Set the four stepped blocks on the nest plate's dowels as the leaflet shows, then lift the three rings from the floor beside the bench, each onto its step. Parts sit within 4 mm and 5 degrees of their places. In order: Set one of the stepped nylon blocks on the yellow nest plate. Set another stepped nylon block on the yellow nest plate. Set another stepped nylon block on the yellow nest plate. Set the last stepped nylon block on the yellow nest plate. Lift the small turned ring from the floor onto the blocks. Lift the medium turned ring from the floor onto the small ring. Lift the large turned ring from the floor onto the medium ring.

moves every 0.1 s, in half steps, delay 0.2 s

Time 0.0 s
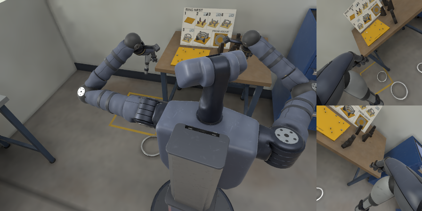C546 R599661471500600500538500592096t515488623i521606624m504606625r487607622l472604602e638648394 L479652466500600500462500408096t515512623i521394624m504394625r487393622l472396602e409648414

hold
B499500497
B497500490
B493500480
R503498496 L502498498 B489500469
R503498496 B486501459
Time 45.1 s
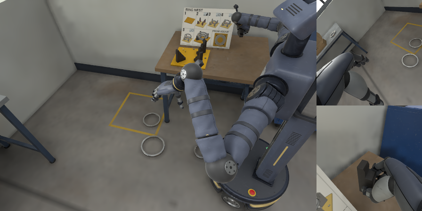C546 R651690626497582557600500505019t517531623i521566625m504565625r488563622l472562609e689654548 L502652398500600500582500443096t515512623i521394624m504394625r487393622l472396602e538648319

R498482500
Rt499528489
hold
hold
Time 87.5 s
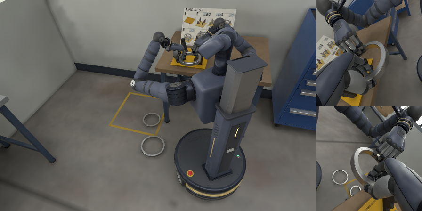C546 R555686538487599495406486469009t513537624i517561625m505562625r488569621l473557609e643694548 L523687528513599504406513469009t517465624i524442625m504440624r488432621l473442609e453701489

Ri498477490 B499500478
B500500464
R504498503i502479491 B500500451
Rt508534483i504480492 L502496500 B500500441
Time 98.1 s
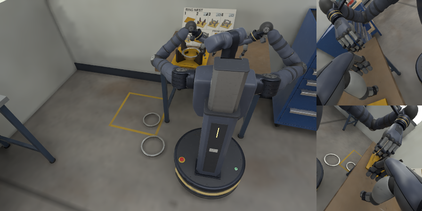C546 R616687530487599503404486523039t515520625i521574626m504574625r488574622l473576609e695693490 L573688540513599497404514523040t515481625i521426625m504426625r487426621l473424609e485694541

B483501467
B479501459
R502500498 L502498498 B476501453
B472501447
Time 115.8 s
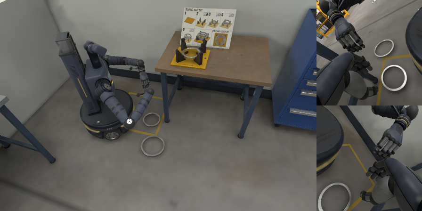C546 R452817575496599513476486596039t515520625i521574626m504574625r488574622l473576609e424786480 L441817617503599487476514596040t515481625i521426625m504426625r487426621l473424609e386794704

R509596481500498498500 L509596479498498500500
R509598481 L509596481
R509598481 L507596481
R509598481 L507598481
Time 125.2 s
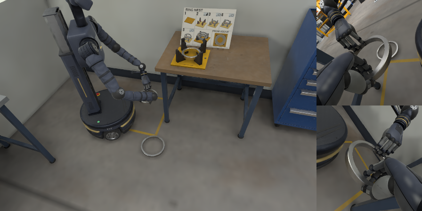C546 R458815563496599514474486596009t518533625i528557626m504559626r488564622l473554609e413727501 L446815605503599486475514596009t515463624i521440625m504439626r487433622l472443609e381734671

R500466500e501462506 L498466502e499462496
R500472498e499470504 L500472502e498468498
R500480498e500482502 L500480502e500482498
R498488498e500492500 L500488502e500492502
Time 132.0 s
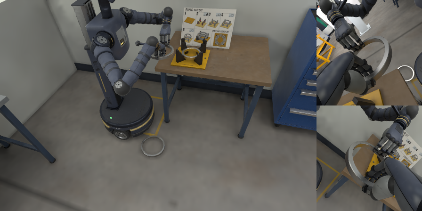C546 R486686542503599513525486596009t516533625i523557626m504558626r488564621l473553609e436680459 L496686584496599487524514596009t515464624i522441625m504440625r487435621l472443609e488679680

hold
hold
hold
hold
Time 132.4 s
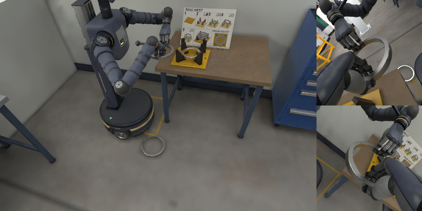C546 R486686542503599513524486596009t516533625i523557626m504558626r488564621l473553609e436680460 L496686584496599487524514596009t515465624i522441625m504440625r487435621l472443609e488679680

R511494508 L513496508 B500500500
R528494516500502500500 L530494517
R546496527 L549494526500500500500
R560496534500504500500 L564496532500502500500
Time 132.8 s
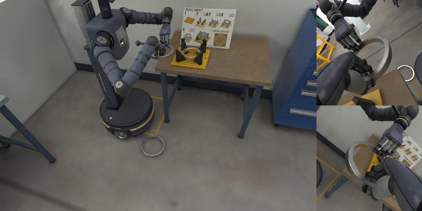C546 R487686542503599513524486596009t516534625i523557626m504558626r488564621l473553609e437680460 L497686585496599487525514596009t515464624i522441625m504440625r487435621l472443609e488679680

R571494539 L575494538
R578494543500504498500 L582494543498502500500
R580494545500504498500t507537482i497480491m500490495r500495498 L584494545
R580494547500504500500 L584494543500502498500
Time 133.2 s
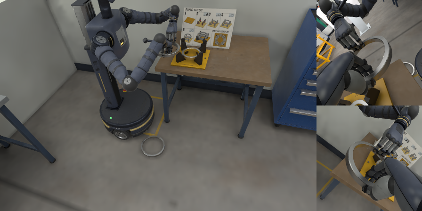C546 R499686549503599513526487596009t516534625i523557626m504558626r488564621l473553609e448680468 L510686591495599487526514596009t515464624i522441625m504440625r487435621l472443609e488678681

R580494545500504498500 L584492543500502498500
R580494543500504498500 L586494544500502498500
R580494545500504498500 L586494544500502498500
R580496545500506498500 L584496543500502498500
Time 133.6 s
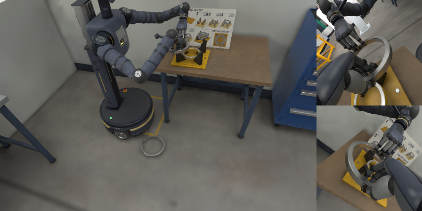C546 R518686559503599513528487595009t519533625i528556626m503558626r488563621l473553609e461677481 L529686601495599487528514595009t515464624i522441625m504440625r487435621l472443609e491676678

R578504543t504537482i492480490m501490495r500496499 L582506543500502498500
R573516540 L577518540
R552534528502504498500 L556534529
R530546517i500480491 L532544517500500498500
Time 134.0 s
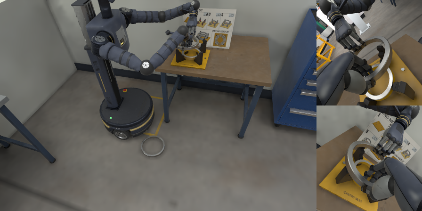C546 R536688569504599512530487594009t518533625i526556626m503558626r488564621l473553609e471673496 L548688610495599487530514594009t515464624i522441625m504440626r487435621l472443609e496671671

R511540506500502498500 L511540506
R502526500i503481492 L500528500
R498510498 L496510499500500500500
hold
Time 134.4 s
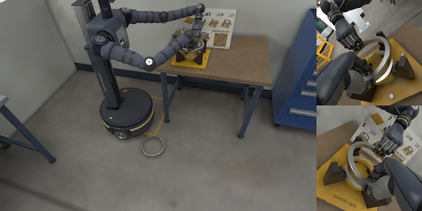C546 R544696573503599513531487594009t516533625i516556625m503558626r488564621l473553609e473675504 L557696615495599487531514594009t515464624i522441625m504440625r487435621l472443609e499671665

Rt504537482i498480491 L496492499
R496492499
hold
hold
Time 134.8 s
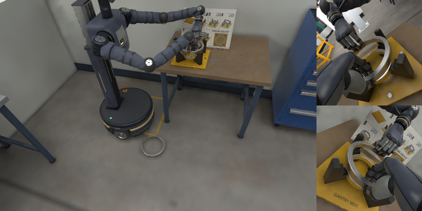C546 R544700573504599513531487594009t518533625i524556626m504558626r488564621l473553609e473676504 L557699615495599487531514594009t515464624i522441625m504440625r487435621l472443609e498672665

Ri491480490
R494492499
hold
Ri499480491r500495498
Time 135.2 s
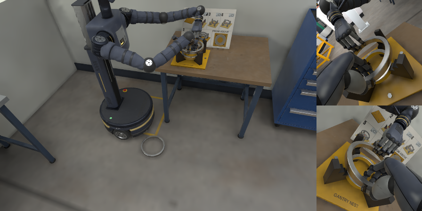C546 R544699573504599513531487594009t518533625i527556626m504558626r488564621l473553609e473676504 L557699615495599487531514594009t515464624i522441625m504440625r487435621l472443609e498672665

Li498519492
hold
R498496500i504481492 L496496499
R498500500 L496500501
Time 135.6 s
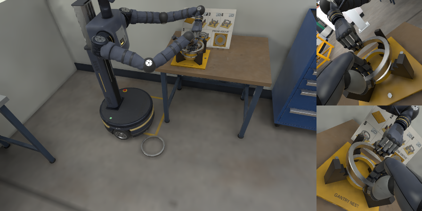C546 R544699573504599513531487594009t514533625i516557625m503558626r487563621l473553609e473676503 L557699615495599487531514594009t515464624i522441625m504440625r487435621l472443609e498672665

R496504499 L496504501
R496504499i495480491 L498504502
R496504499 L498504502
R496504499i492479490 L498504500
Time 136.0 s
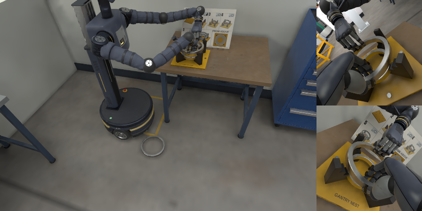C546 R544701573504599513531487594009t516533625i526556626m504558626r488563621l473553609e473677504 L557701615495599487531514594009t515464624i522441625m504440625r487435621l472443609e498673666

R496506499t502538482i490478489 L498504502e499498506
R496504497 L498504502
R496504497t505537482i496479490 L498504500
R498504498e497500495 L498504500
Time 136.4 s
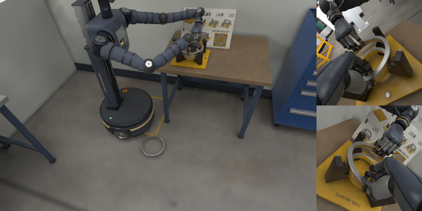C546 R544703574504599513531487594009t516533625i524556626m504558626r487564621l473553609e472678504 L557703615495599487531514594009t515464624i522441626m504440625r487435621l472443609e498673666

R498506500t509537482i500480491e497500495 L498504500
R498504500e498502498 L496504501
R496504499e498504500 L496504501
R498504500e498504500 L498504500
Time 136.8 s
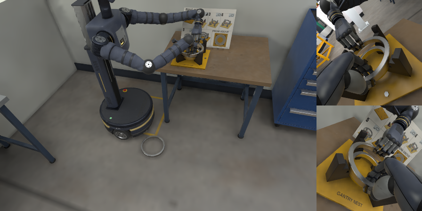C546 R544705573504599513531487594009t513534625i519557626m504558626r487564621l473553609e472679503 L557706615495599487531514594009t515464624i522441626m504440625r487435621l472443609e497674666

R498504500e498504500 L498504500
Re498502498 L496500499
hold
R498496500
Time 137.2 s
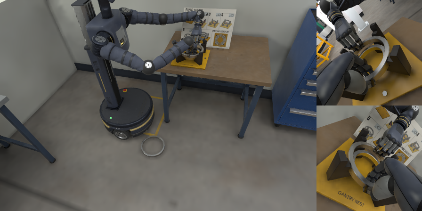C546 R544708573504599513531486594009t514534625i518557626m504558626r487563621l473553609e471680503 L557708615495599487531514594008t515464624i522441626m504440625r487435621l472443609e497675666

L498498500
hold
R498500500t507530487i501483493m501492496r500497499 L498502500t504475489i498516493m501509496r500504498
Rt503512497i501494498m500497499r500499500 Lt501490497i499506498m500503499r500501499
R498496500t500499500i500501500m500501500r500501500l500501500 L498498500t500501500i500499500m500499500r500499500l500499500
R498484498500500500500t500498500i500502500m500502500r500502500l500502500 L496484499t500502500i501498500m500498500r500498500l500498500
R493468495t500497500i499503500m500503500r500503500l500504500 L492468499t500503500i501497500m500497500r500497500l500496500
R471454481t500497500i499503500m500504500r500504500l500505500 L472454487t500503500i500496500m500496500r500495500l500495500
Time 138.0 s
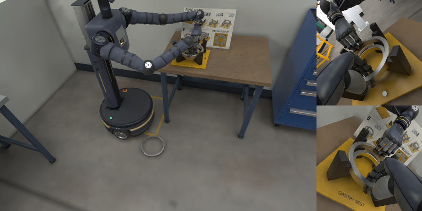C546 R544708573504599513531486594011t513532625i518558626m503559626r487564621l473554609e471680503 L557708615495599487531514594011t515466624i522440626m504440626r487435620l472443609e497675666

R445454465500498500500t501491500i501510500m500510500r500511500l500514500 L445452475500498500500t500510500i499490500m500489500r500488501l500486500
R424462452500496500500t501489499i502514499m500512499r500512500l500517500 L424460468500496500500t500512500i499488500m500489500r500488501
R415468446i503511499 L415468462500496500500i499491500r500493501l500490500
R410474443500496502500t501496500i502506500r500502500l500509500 L409474460500496500500r501500500l500494500e471510544
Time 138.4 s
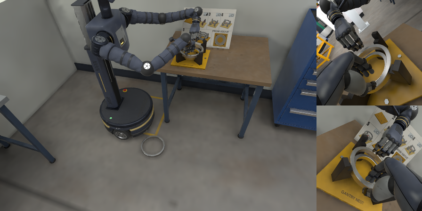C546 R537699570505599513530486594020t514528625i517563626m504564626r487570621l473561609e469679497 L551700612495599487531514594021t515471624i522435626m504434626r487428621l472436610e495675670

R408480441r500497500e445504423 L407478459500496500500r501504500
R408482441500496502500 L407480459498496502500r500504500
R408484441500494502500i501500500 L407480459498496502500r500503500
R410482441 L407482459500496502500
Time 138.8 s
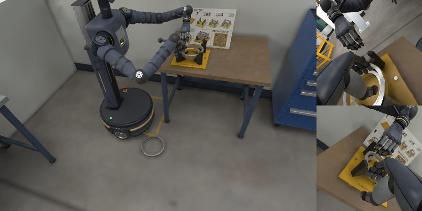C546 R518693558505599513528486595039t515520625i520574625m504574625r487577621l473576609e458681480 L531694604497599488528513595039t515480624i521426626m504426626r488423621l472425610e489678680

R410482441502496502500 L409482462500496502500
R415484446502496502500 L415482462
R424486452500496502500 L424484466498498500500
R443490463500496502500 L443490475
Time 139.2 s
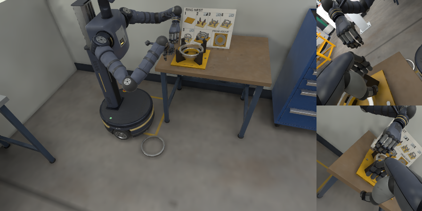C546 R499689545505599513525486596039t515520625i521574626m504574625r487575621l473576609e444681465 L511690595497599487525513596039t515481624i521426626m504426626r488426621l472424610e485679684

R462494474 L462494484500498502500
R482496487 L481496491
L494498497
R500500500
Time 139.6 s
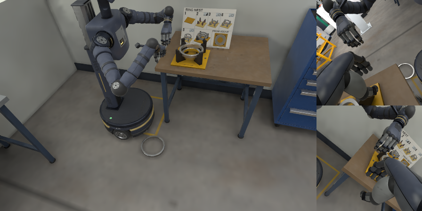C546 R486687537504599514523486596039t515520625i521574626m504574625r487575621l473576609e432680457 L499687590497599487524514596039t515481624i521426626m504426626r488426621l472424610e485679684

hold
hold
hold
R502502500
R504502499 L502500500
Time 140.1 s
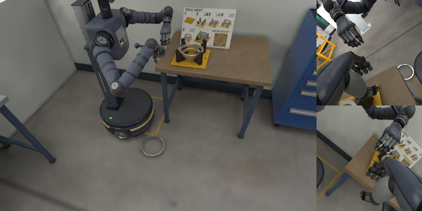C546 R485687536504599514523486596039t515520625i521574626m504574625r487575621l473576609e431679457 L497687589496599486523514596039t515481624i521426626m504426626r488426621l472424610e485679684

hold
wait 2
B500500501
B499500506
B498500514
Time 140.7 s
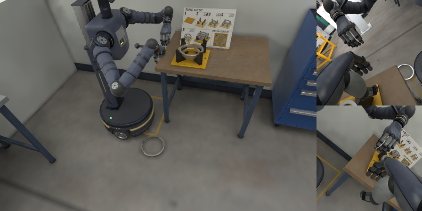C546 R485687536503599514523486596039t515520625i521574626m504574625r487575621l473576609e431680457 L498687589496599487523514596039t515481624i521426626m504426626r488426621l472424610e485679684

B497500523
R500500502 B495500530
R500500502 L500500502 B494500537
L498500502 B493500545
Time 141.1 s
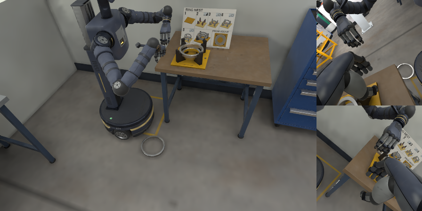C546 R486687540503599514519486597039t515520625i521574626m504574625r487575621l473576609e435680459 L497687593497599486519514597039t515481624i521426626m504426626r488426621l472424610e481679687

B492500552
R500500502 L500500502 B491500558
B491499563
R500498502 B490499568
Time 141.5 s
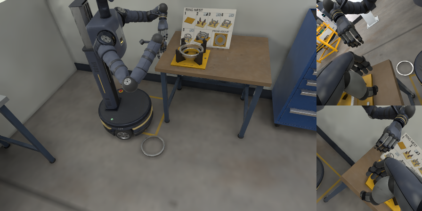C546 R489687553501599514506486599039t515520625i521574626m504574625r487575621l473576609e449680466 L492687607499599486506514599039t515481624i521426626m504426626r488426621l472424610e464679699

B489499572
B488499575
B488499579
R500500500500498500500 B488499581
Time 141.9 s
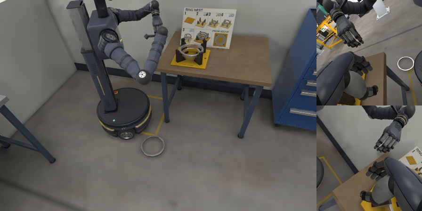C546 R489687574498599514486486598039t515520625i521574626m504574625r487575621l473576609e468680480 L481687627502599486486514598039t515481624i521426626m504426626r488426621l472424610e435679711

B488499582
B488499582
L498500500 B487499582
B487499581
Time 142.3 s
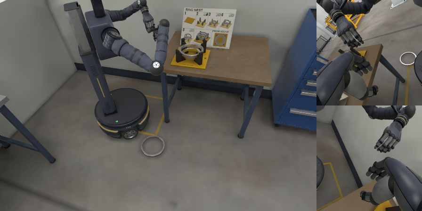C546 R485687595495599513465486593039t515520625i521574626m504574625r487575621l473576609e486680503 L465687646505599487466514593039t515481624i521426626m504426626r488426621l472424610e398679718

B488499579
B489499576
B489499572
B490499568
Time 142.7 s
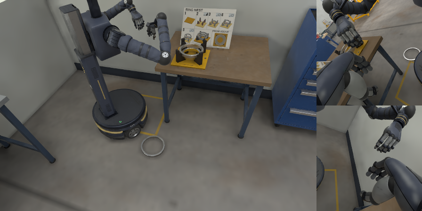C546 R473687620492599511441486579039t515520625i521574626m504574625r487575621l473576609e498680528 L440687664508599488441514580039t515481624i521426626m504426626r488426621l472424610e359679715

B491499563
R500500498 B491499558
B492499552
B493499545
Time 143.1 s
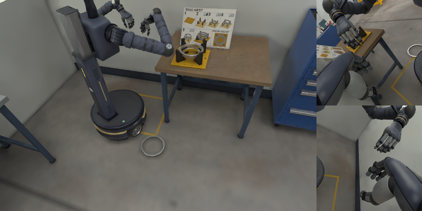C546 R461687635490599509427486567039t515520625i521574626m504574625r487575621l473576609e504680552 L420687672510599490427514567039t515481624i521426626m504426626r488426621l472424610e329679706

B494499537
L502500500 B495499530
R502500498500502500500 B497499523
B498499515
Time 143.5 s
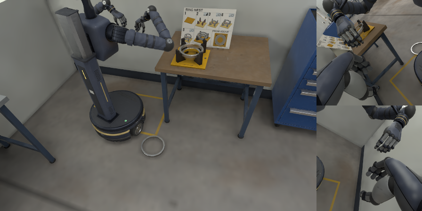C546 R448687646488599508417486554039t515520625i521574626m504574625r487575621l473576609e504680568 L402687675512599492417514555039t515481624i521426626m504426626r488426621l472424610e309679696

L504500499
B493499497
B479500488
B464500476
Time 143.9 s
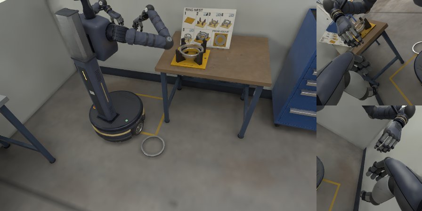C546 R444687648488599507415486550039t515520625i521574626m504574625r487575621l473576609e504680573 L397687676512599493415514551039t515481624i521426626m504426626r488426621l472424610e303680692

R496494489 B454501467
B450502465
B454501468
B465501476
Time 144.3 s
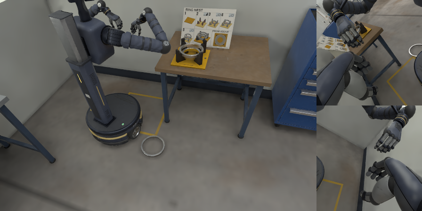C546 R441687633488599508417486555039t515520625i521574626m504574625r487575621l473576609e496680555 L395687663511599492417514555039t515481624i521426626m504426626r488426621l472424610e302680684

B481501485
B494500491
B500500492
L501502504500500500500 B501500484
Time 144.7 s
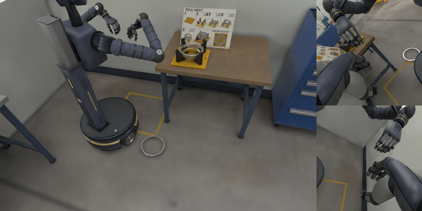C546 R436686614489599509422486560039t515520625i521574626m504574625r487575621l473576609e487679533 L393687647511599492422514561039t515481624i521426626m504426626r488426621l472424610e302680675

B500500474
B500500464
B500500455
L502500498 B500500447
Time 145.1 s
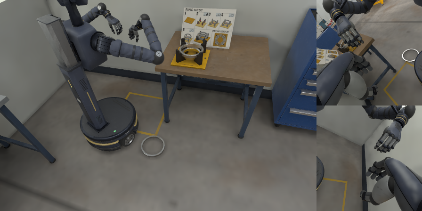C546 R440687610490599509425486564039t515520625i521574626m504574625r487575621l473576609e485679526 L398687646511599491425514564039t515481624i521426626m504426626r488426621l472424610e308680678

L502500498 B500500440
R501500496 B500500434
B500500429
B500500425
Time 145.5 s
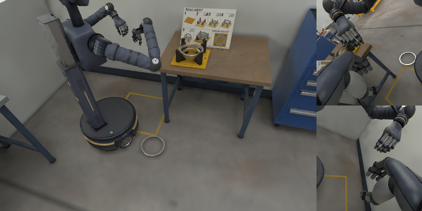C546 R448687596491599511436486575039t515520625i521574626m504574625r487575621l473576609e480679506 L413687637509599489436514575039t515481624i521426626m504426626r488426621l472424610e329680683

B500500422
B499500420
B499500419
B500500419
